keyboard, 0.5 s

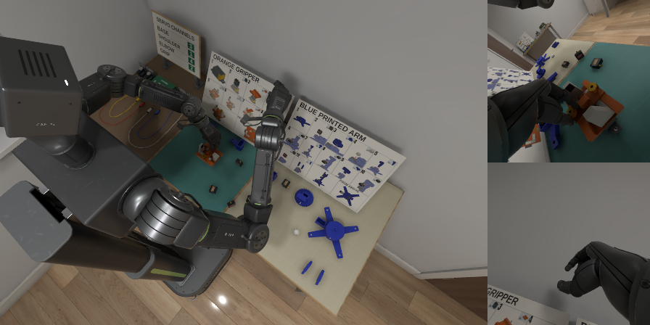R 72 657 582, -6 54 84, 48 -73 50, 11, tips 13 23 104, 13 56 105, 6 36 62, -9 33 56, -18 34 49. L -172 971 548, 1 100 0, -69 1 73, 0, tips 2 -30 105, 23 -48 106, 5 -37 62, -9 -35 56, -18 -34 50. Base. Camera 1049, -3 90 43, 100 4 0

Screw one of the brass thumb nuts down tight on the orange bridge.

R> x1 L> f1 z12 thumb 14 7 -1 index -13 -7 0
